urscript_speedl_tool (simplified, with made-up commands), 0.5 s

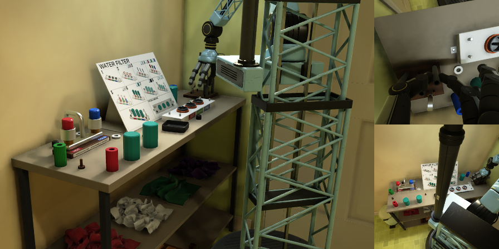R 121 450 2182, -6 100 -6, -64 -8 -76, 8, tips 0 -19 175, 30 103 173, 0 13 177, -30 103 173. Camera 1400, 1 30 95, 100 -3 0

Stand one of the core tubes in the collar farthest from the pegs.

speedl(in_tool([0.072, 0.200, -0.060, 0.00, 0.00, 0.00]), a=5)
rq_move(255)
set_thumb([0.000, 0.000, 0.000])
set_index([0.000, 0.000, 0.000])
set_middle([0.000, 0.000, 0.000])
set_ring([0.000, -0.009, 0.005])
